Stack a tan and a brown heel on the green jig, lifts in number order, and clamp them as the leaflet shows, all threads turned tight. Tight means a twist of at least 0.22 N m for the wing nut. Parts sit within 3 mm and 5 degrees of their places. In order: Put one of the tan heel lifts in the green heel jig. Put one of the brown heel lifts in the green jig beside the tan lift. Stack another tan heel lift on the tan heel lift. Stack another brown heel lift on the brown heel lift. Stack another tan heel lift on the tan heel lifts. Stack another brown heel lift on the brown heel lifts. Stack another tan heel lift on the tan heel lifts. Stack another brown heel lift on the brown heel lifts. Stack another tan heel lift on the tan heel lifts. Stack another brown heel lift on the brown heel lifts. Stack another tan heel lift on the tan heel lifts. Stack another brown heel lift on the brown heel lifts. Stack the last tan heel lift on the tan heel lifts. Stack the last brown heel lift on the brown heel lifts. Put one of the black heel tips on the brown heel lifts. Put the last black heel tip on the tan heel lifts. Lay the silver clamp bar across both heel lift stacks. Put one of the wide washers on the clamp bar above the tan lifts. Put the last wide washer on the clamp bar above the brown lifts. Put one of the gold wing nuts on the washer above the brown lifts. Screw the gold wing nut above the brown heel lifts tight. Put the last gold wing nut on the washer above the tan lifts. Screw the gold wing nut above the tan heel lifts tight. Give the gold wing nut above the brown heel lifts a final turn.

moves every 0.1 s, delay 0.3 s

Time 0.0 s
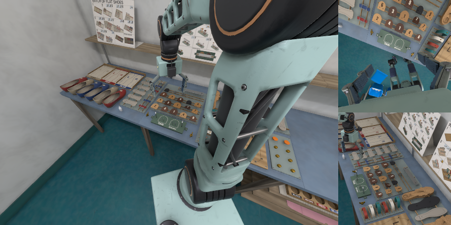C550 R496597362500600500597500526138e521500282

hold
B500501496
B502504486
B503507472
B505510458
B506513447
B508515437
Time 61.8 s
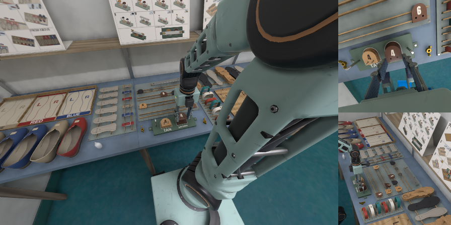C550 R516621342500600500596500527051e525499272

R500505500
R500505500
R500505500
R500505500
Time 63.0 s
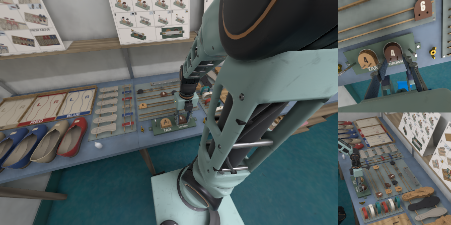C550 R516627342500600500596500526051e521499276

hold
R500498500
R500488500
R500476501
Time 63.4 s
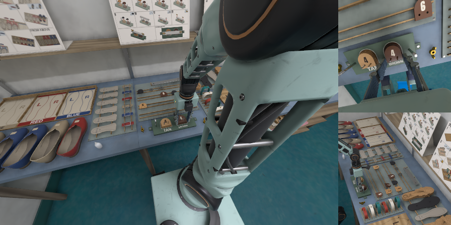C550 R516627342500600500596500527057e521500276

R501464503
R502460509
R504471525500501500500
R506490541
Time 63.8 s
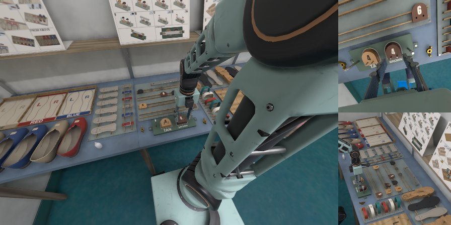C550 R516620343500600500596500527057e525499273

R506504548499501500500
R507509550500502500500e453513550
R507511550
R507511551501501499500
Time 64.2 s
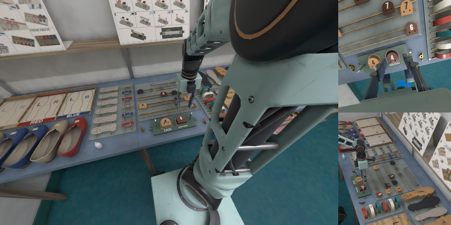C550 R517610356500600500597500525057e523499275

R508512550
R507512550501501500500
R507512550501502500500
R507512549
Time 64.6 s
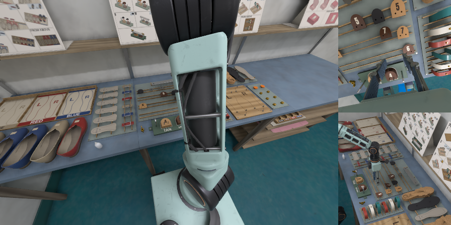C550 R520614375500600499597500523057e505507297

R507515547
R506519543502501500500
R504523531
R503523517
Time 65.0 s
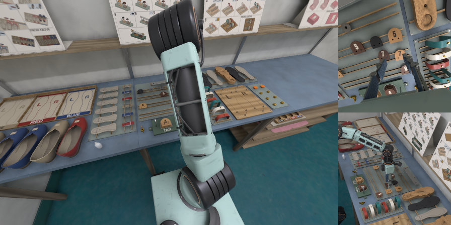C550 R523620399500600499598500521057e501519318

R501516506e497509508
R500510502
R500505500
R500501499500500500500
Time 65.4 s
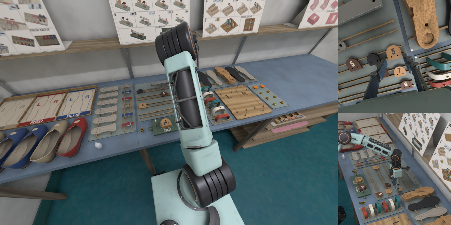C550 R524629410500600499598500520057e503530330

hold
hold
R500500500500500500482
hold
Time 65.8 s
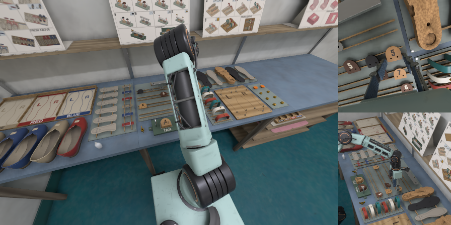C550 R524631410500600500598500520057e502531331

hold
hold
R500498500
R499488499
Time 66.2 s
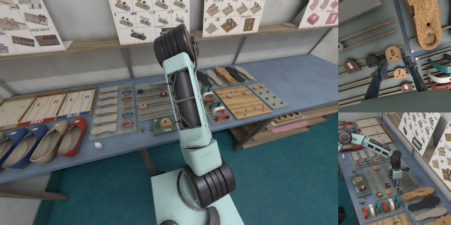C550 R524631410500600500598500520050e502531331

R497478493
R490478476
R483483460
R479489451500499500500
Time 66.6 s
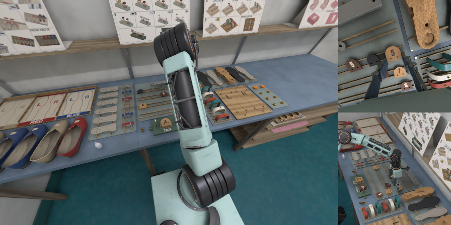C550 R524627410500600500598500520049e502530330

R478494450499498500500
R478496450
R477496448499499500500
R478496449499498500500
